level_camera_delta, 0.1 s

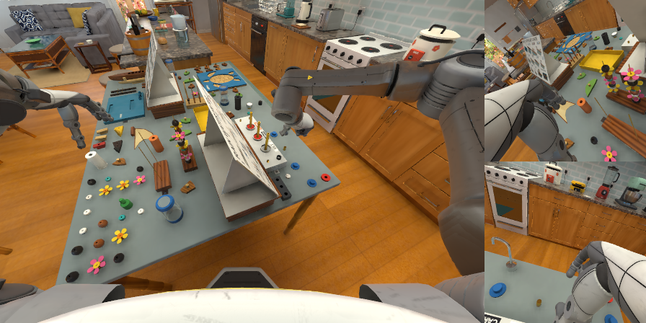R 211 442 524, -8 95 31, 97 0 24, 29, tips 15 19 122, 16 82 124, 7 47 80, -11 43 71. L -436 312 381, 0 100 0, 0 0 -100, 104, tips 9 10 133, 25 -112 135, 7 -113 135, -11 -113 131. Base. Head 0 50. Camera 594, 0 77 64, 100 0 0

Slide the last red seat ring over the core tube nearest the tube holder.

R538518461499529499501t499500500i500500500m500500500r500500500 L500500500500500500500 B500500500
